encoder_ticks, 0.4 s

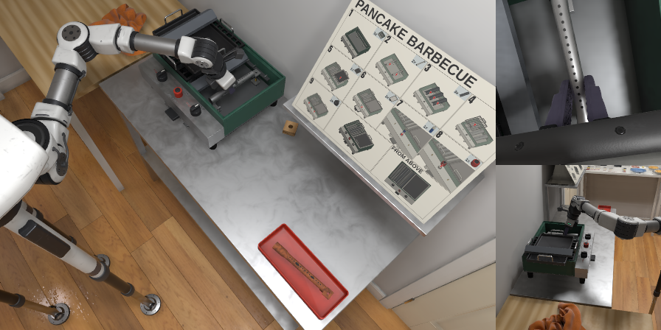R joints -33 102 90 99 95 77 -54, 806 -174 125, 33 -8 -94, -25 -97 -1, 17. Torso joints 583. Base. Camera 158 -706 1133, 39 27 -88, 58 -82 0
1677,3207,3069,3175,3123,2919,1432,17,583,0,0,2048

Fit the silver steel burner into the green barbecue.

1676,3186,3095,3186,3151,2898,1420,0,583,0,0,2048
